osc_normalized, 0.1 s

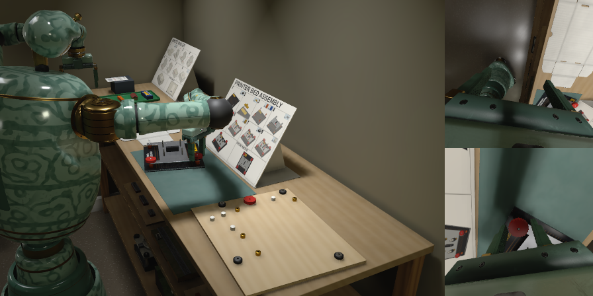R 519 -237 43, 0 0 -100, -100 8 0, 49. L 463 286 239, 0 0 -100, 78 -62 0, 110. Base. Camera -659 -1074 720, 78 48 -41, 53 -85 1

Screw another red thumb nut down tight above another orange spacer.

[0.002, -0.001, 0.000, 0.006, -0.001, 0.336, 0.12, 0.000, 0.000, 0.000, 0.000, 0.000, 0.000, -1.00, 0.000, 0.000, 0.000]
